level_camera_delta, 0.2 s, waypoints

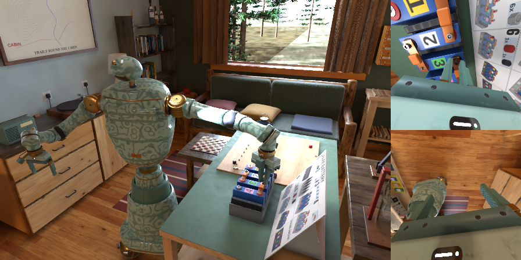R -815 754 1163, 1 100 9, -98 0 17, 110. L 274 654 917, -1 100 -1, 62 0 -78, 16. Base. Camera 802, -1 41 91, 100 2 0

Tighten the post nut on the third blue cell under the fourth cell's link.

R500500500501500500500 L499504500500499500484 B500500500
